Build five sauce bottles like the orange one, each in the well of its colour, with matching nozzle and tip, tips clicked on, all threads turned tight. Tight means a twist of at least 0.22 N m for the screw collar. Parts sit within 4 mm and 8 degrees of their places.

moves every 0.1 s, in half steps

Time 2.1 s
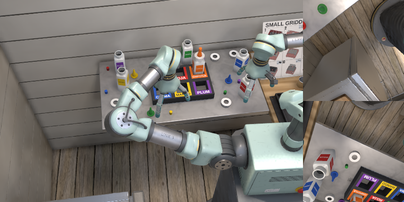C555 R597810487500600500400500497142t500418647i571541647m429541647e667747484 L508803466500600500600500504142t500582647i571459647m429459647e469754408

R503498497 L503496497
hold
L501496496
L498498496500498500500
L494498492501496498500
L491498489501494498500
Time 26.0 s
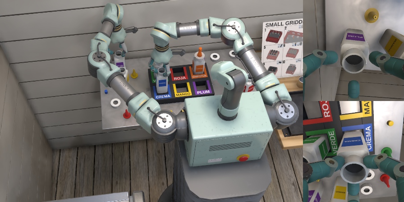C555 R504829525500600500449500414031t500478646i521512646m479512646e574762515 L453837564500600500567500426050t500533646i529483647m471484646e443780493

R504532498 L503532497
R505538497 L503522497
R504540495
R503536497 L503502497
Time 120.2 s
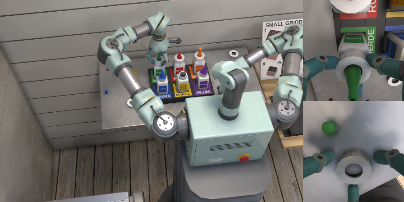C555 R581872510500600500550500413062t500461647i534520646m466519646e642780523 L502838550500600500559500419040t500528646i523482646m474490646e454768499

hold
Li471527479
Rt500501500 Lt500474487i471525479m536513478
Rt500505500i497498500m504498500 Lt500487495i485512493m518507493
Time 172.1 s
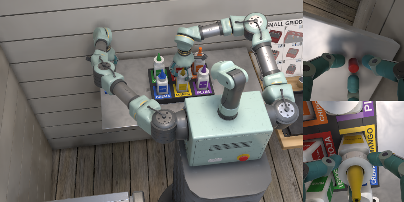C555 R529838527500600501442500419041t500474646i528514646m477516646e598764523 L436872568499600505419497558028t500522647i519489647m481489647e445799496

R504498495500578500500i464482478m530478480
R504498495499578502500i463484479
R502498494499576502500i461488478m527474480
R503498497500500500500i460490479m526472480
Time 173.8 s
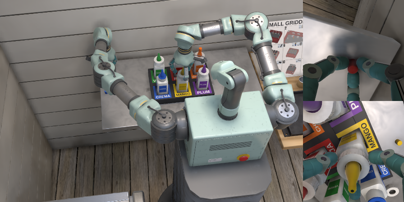C555 R529834527500600500422500437054t500465646i531515646m470520647e598763523 L436871568500600504420497560013t500514647i514492648m489493647e445799496

R524412502 L513450485t500491496i491506495m505503496
R543420505500498500500m499499500 L529436466t500489495i487507493m508505494
R572442511500496500500i500501500 L548430444t500490496
R601462517500496500500 L565428424
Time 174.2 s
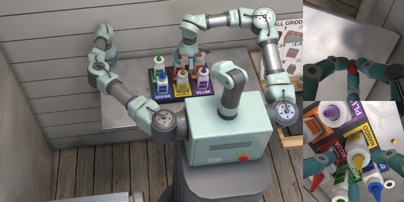C555 R535821529500600501423500437057t500464646i532518647m468519647e605754521 L439862564500600505419497559010t500512646i512492647m489494646e439793490

R621486521500494500500 L576430410i488508494m509506495
R631506525500494500500 L583432402t500490495i487509493m511507494
R634522525500492500500 L589436402t500489495i485510492m512507493
R634530525 L592438405t500488494i485510491m513507493
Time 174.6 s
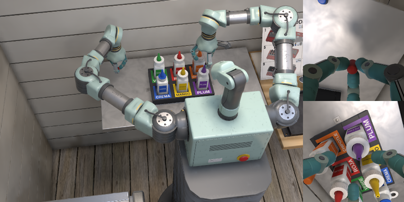C555 R556821533500600501425500434057t500463646i532518647m468518647e625754520 L453851549499600505419496559009t500512647i512492647m490494646e430787479

R634534525500494500500 L595438413
R633536526498492499500 L602436424
R630544524498492499500 L610432439
R625554523500492500500 L618430456
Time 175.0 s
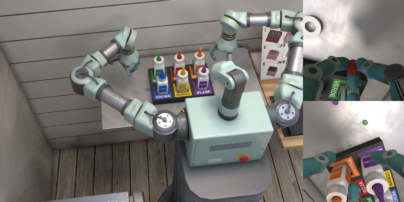C555 R578827538500600500428500431057t500463646i532518647m468518647e645759516 L469841536499600505419496558009t500512647i512492647m490494646e428783476

R615570522500494500500 L622430477
R604586520500494500500 L623432497
R585602514500494500500 L623434516t500492496i489508494m509505495
R565612510501494498500 L620436531
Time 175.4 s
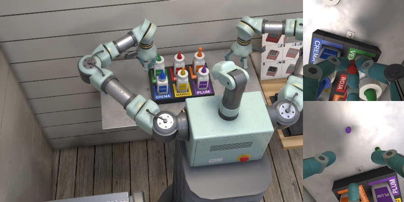C555 R596841542499600500431499428057t500463646i532518647m468518647e659768512 L490829534499600505419497559009t500512647i512492647m490494646e437776486

R544606506501494498500 L617438544
R524594502 L615440553
R513570500 L612446556
R504546498500498500500 L610454556
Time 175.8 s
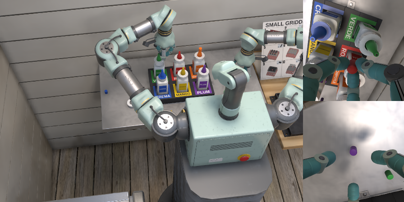C555 R602858543500600500432500426057t500463646i532518647m468518647e662778513 L510820543499600504419497559010t500512647i512492647m490494646e453769499

R501522498 L598468552
L582482543
L555498528
L530508515
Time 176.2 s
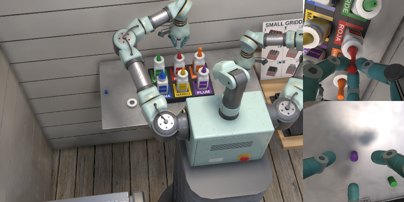C555 R602862543500600500433500426057t500463646i532518647m468518647e662780513 L525816551499600504419497559010t500512647i512492647m490494646e469766507

L512510505
hold
hold
hold
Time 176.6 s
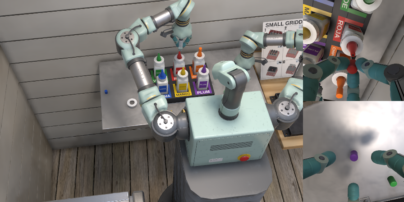C555 R602861543500600500433500426057t500463646i532518647m468518647e662780513 L526817552499600504419497559010t500512647i512492647m490494646e470767508

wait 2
L497498497
R497496497e490494505 L494498498
R494496498 L493498496
L494498498
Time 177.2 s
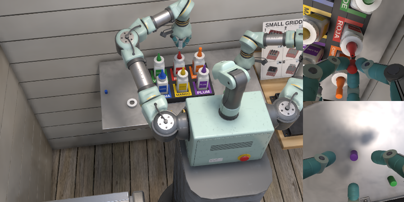C555 R602861543500600500433500426057t500463646i532518647m468518647e662779513 L526817552499600505419497559010t500512647i512492647m490494646e470767508

hold
R500498497
L500498497
hold
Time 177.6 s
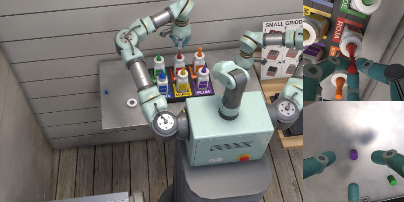C555 R602861543500600500433500426057t500463646i532518647m468518647e661779513 L526817552499600505419497559010t500512647i512492647m490494646e470767508

Rt500504500i496498500m505497500 L500500497i488508493m508504496
Rt500511500i490494500m511494500 L500508497497500500500
R500500497t500511500i490494500 L500516500493500499500
R500502497t500505501i496498500m504498500 L500522500490500499500
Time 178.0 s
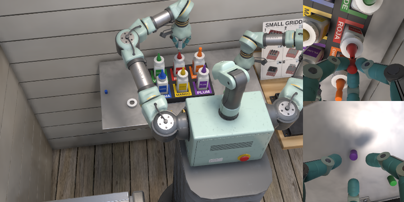C555 R602862543500600500433500426037t500474646i524513647m477513647e661779513 L526819552500600502419498559010t500512647i512492647m490494646e470768508

R500504497t500503499i494497498m506497498 L500524500491500498500
R498510499t500503500i496498500m503498500 L498522499
R500518497t500503499i496498499m504497499 L498516499
R498528496t500506498i493496497m508495497
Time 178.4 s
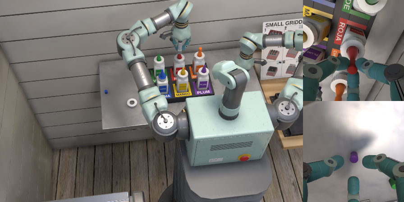C555 R602864543500600500433500426029t500476646i520511646m481511646e661780513 L526823553500600499419501559010t500512647i512492647m489493646e471771509

R498536496t500501500i499500500m501499500
R498536499t500503499i495497498m505497498 Lt501491495i487509492m510506494
R498530499t500497502i504502502m497502502 Lt501490495i486510491m512506493
R498520499t500502499i498499499m503499499 Lt501489495i484510491m513507493
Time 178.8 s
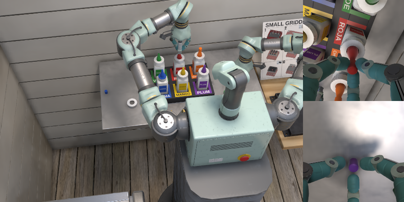C555 R602870543500600500433500426024t500478646i517510645m484509645e661784514 L526823553500600499419501559009t500512647i512493647m490494646e471771509

R498510499t500499501i503502502m496503502 Lt501489495
R500504497m497502501 L498500496
R500500497
hold
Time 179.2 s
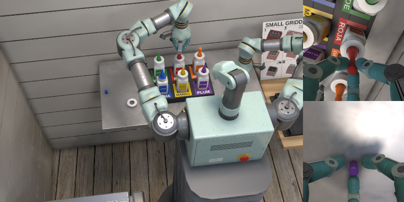C555 R602871543500600500433500426028t500478646i519511646m481511646e660785514 L526823553500600499419501559009t500512647i512492647m490494646e471771509

hold
L500506497t501486493i481512488m517509490
L500512497t501477485i470518476m527515479
L498518496t501470479i464522466m534519469
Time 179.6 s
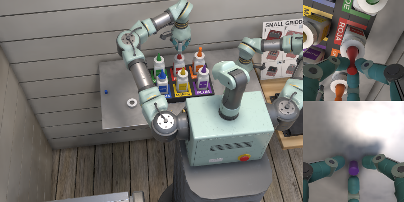C555 R602871543500600500433500426028t500478646i519511646m481511646e661785514 L526824553500600499419501559008t500510646i512493646m490494646e471771509

L498522496t501471480i463522466
L497524497t501472481m535519469
L497522497t501473481i463519467m535520468
Lt501473481i461516467m533522468
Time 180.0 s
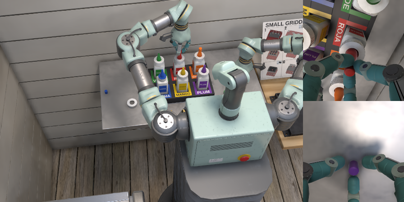C555 R602871543500600500433500426028t500478646i519511646m481511646e661785514 L526827553500600499419501559000t500501641i509507641m500491642e470773509

L498510496t501475483i459510468m530526470
Li469506476m520522477
hold
hold
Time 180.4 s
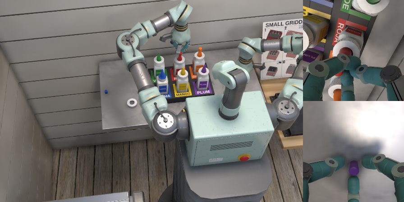C555 R602871543500600500433500426028t500478646i519511646m481511646e661785514 L526827553500600499419501559000t500501641i509507641m503491640e470773509

Li468506476
hold
L498498496
Li469506476m519521477
Lt500483486
Lt500484486i470505476m519520477
hold
Lt500488490i474503482m515517483
Lt500494495i481499490m509513490
Lt500499499i488495496m502509497
Lt500505502i496490501m495504501
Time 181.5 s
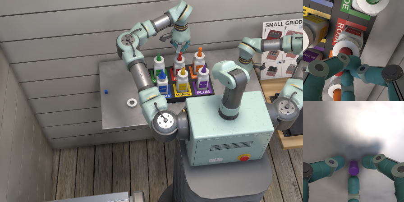C555 R602871543500600500433500426028t500478646i519511646m481511646e661785514 L526827553500600499419501559000t500502640i509508641m503491641e470773509

Lt500509505i502487505m489500505
L500498497t500509504
Li500489503
Lt500499499i494499497m502503498
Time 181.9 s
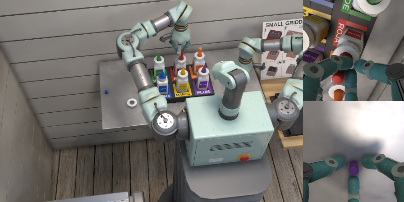C555 R602871543500600500433500426028t500478646i519511646m481511646e661785514 L526827553500600499419501559006t500511644i511496646m493491645e470773509

Lt500502502i500498502m499501502
Lm499501502
Lt500502502i501499502m499501502
Lt500499501i497501501m502503501
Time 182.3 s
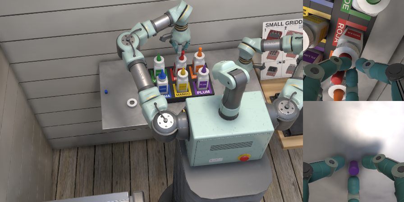C555 R602871543500600500433500426028t500478646i519511646m481511646e661785514 L526827553500600499419501559007t500512646i511495647m492493647e470773509

Lt500497500i496502500m503503500
Lt500497500i496502500m504503500
Lt500496500i495502499
hold
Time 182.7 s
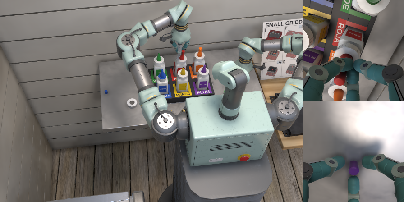C555 R602871543500600500433500426028t500478646i519511646m481511646e661785514 L526827553500600499419501559000t500509647i508496648m494495648e470773509

Lt500496500m502502499
Lt500497498i493503496m507504496
L496498499t500496498
L492498501i493504496
L486498504i493503497
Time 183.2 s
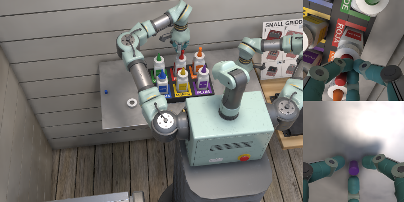C555 R602871543500600500433500426028t500478646i519511646m481511646e661785514 L525827553500600499419501559000t500508647i507497647m495496648e470773509

L484496507
L482494509
L482490509
L485482505
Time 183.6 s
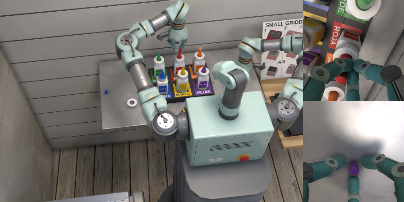C555 R602871543500600500433500426028t500478646i519511646m481511646e661785514 L522826555500600499419501559000t500508647i507497648m495496647e469773509

L490472502i494503496
L500462494m506504496
L510456488502500501500
L520464480i494503497m505504497
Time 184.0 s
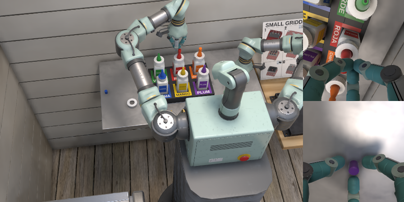C555 R602871543500600500433500426028t500478646i519511646m481511646e661785514 L523821555500600500419500559000t500508647i507497647m495496647e470769508

L525478477
L521492481
hold
L504498493
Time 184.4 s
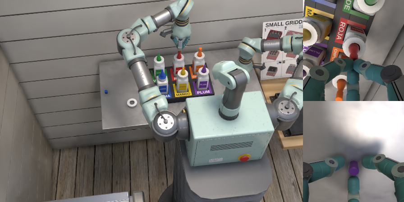C555 R602871543500600500433500426028t500478646i519511646m481511646e661785514 L526819552500600500419500559000t500508647i507497647m494496647e471768508

hold
L498498496
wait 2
L498504499
L498510499
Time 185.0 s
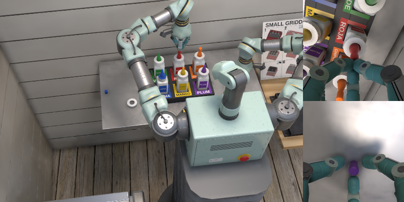C555 R602871543500600500433500426028t500478646i519511646m481511646e661785514 L526819552500600500419500559000t500508647i507497647m494496647e471768508

L498516499
L497520497
L498524496i494503497
L497528497t500494497i491505495m509506495
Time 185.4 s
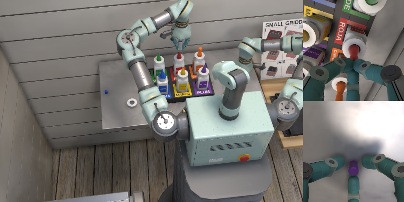C555 R602871543500600500433500426028t500478646i519511646m481511646e661785514 L526822552500600500419500559000t500508647i507497648m494496648e471770509

L497528497500502500500t500493496i489506493m511507493
L497524497t500492496i488506493m512508493
Lt500491496i487507492m513508492
Lt500490495i485508491m514509491
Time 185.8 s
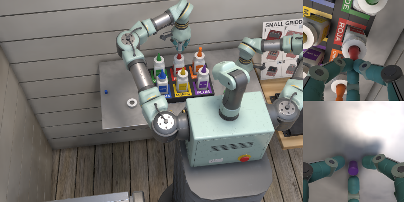C555 R602871543500600500433500426028t500478646i519511646m481511646e660785515 L526823552500600501419499559000t500508646i507497647m494496648e470771509

Lt500489495i484508491m516510490
Lt500489494i483509489m517511489
Lt500488493i482510488m518511488
Lt500487493i480510488m519512487
Rt500504500i496498500m504498500 L497510497t500491495i484508490m515509490
L497494497t500507499i501498497m498500497
R498498499500498500500t500504500i496497500m504498500 L495476496t500525500i520487499m479488499
Rt500504500i496497500m504497500 L492458494t500530501i526483500m472484500
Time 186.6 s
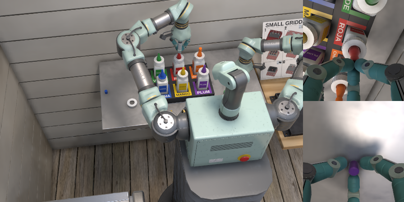C555 R602872543500600500433500426021t500481646i516509647m484509646e660785515 L526823552500600500419500559009t500516646i510495645m491495646e471770509

Rt500504500i496497500m504497500 L480450480
R500496494500498500500t500504500i496498500m504497500 L457460464m486492500
R498486496t500504500i495498500m504498500 L432478447
R497470497500500500500t500502500i497499500m501500500 L408496435i502499500
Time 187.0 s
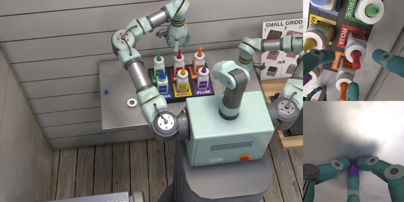C555 R602871543500600499434499425013t500485647i512507647m488507647e661785514 L520816548500600500419500559060t500539647i533481647m467481647e464766505

R490444497501502498500t500503498i494497497m505497497 L396510428
R475416492t500507496i490494493m511494493 L390518422
R456396487500502500500t500510495i486492491m514492491 L391524421
R439388482t500510495i487492492 L391526421
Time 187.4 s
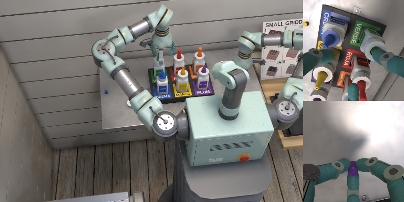C555 R599859542500600500433500425010t500486646i511506646m489506646e660778514 L502819536500600500419500559061t500539647i533480647m466480647e446769493

R424388478i488493493m513493493 L393530422
R416392476 L394538423500498500500
R407398473 L400550426
R404402474 L406566431
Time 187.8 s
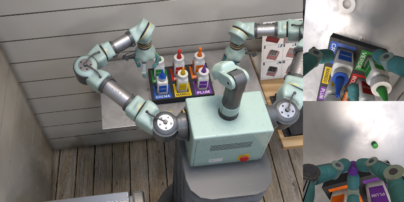C555 R585841539500600500433500426010t500487646i511506646m489506646e650768517 L484825523500600501419500559061t500539647i533480647m466480647e430774477

R403406472e415438514 L418582438
R403406472 L433596449
R403410472 L448608459
R406418472 L465616470
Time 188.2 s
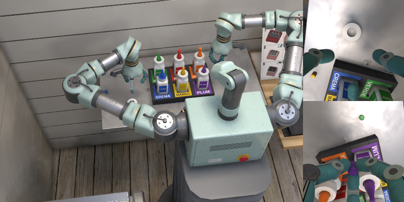C555 R568825534500600500433500426010t500487646i511506646m489506646e636757519 L471841514500600500419500559061t500539647i533480647m466480647e421784464

R416434476 L477608481
R429454479 L489594488
R450476484 L495570493
R472494489 L501544496
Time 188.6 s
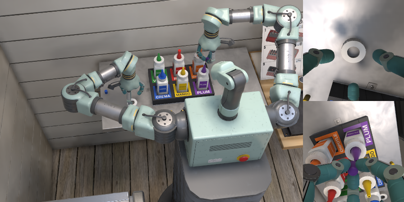C555 R554816531500600500433500426010t500487646i511506646m489506646e624751519 L468859512500600500419500559061t500539647i533480647m466480647e420792461

R490504494 L501522498
hold
hold
L503498497
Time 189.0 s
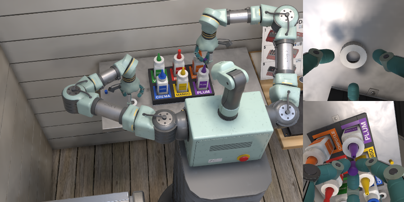C555 R553817530500600499433499426010t500487646i511506646m489506646e622752519 L468862512500600500419500559061t500539647i533480647m466480647e420793461

R501498498
hold
hold
hold
R505498497 L504496498
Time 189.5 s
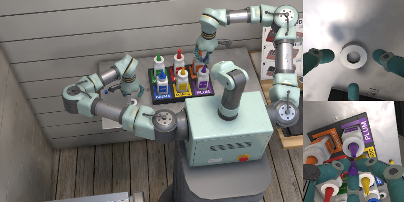C555 R552817530500600500433499426010t500487646i511506646m489506646e622752519 L468862511500600500419500559061t500539647i533480647m466480647e420793461

R507498498 L506496500
hold
R504498498 L506496500
hold
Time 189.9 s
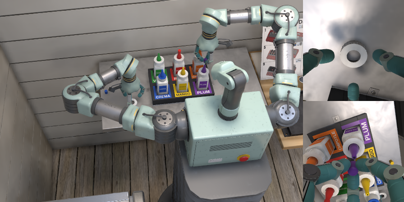C555 R553817530500600500433499426010t500487646i511506646m489506646e623752519 L468862512500600500419500559061t500539647i533480647m466480647e420793461

hold
hold
R503508497502500501500 L501506498
R504516495 L504516498
R504524495503500503500 L504530498
